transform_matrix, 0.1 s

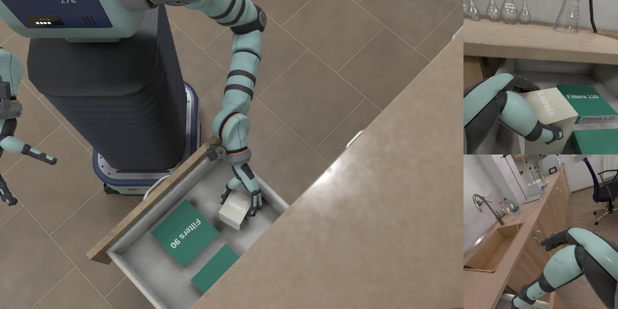R 446 -3 1167, 60 68 -41, 68 -71 -18, 81, tips 13 -10 103, 18 89 104, 3 90 105. L 430 357 832, 67 -39 -63, -51 -86 0, 54, tips 13 -6 104, 17 -73 105, 3 -73 105. Camera 649 359 1952, -30 -1 -95, 0 100 -1
right matrix: 0.419 0.679 0.603 0.446 0.171 -0.711 0.682 -0.003 0.892 -0.183 -0.414 1.167; gripper: 0.081; thumb: 0.013 -0.010 0.103; index: 0.018 0.089 0.104; middle: 0.003 0.090 0.105
left matrix: 0.543 -0.506 0.670 0.430 -0.322 -0.862 -0.391 0.357 0.776 -0.004 -0.631 0.832; gripper: 0.054; thumb: 0.013 -0.006 0.104; index: 0.017 -0.073 0.105; middle: 0.003 -0.073 0.105

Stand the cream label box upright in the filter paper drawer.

right matrix: 0.419 0.679 0.603 0.446 0.170 -0.711 0.683 -0.003 0.892 -0.183 -0.413 1.167
left matrix: 0.544 -0.505 0.670 0.431 -0.321 -0.863 -0.390 0.357 0.775 -0.003 -0.632 0.832; gripper: 0.040; thumb: 0.014 -0.023 0.103; index: 0.018 -0.061 0.104; middle: 0.003 -0.067 0.104
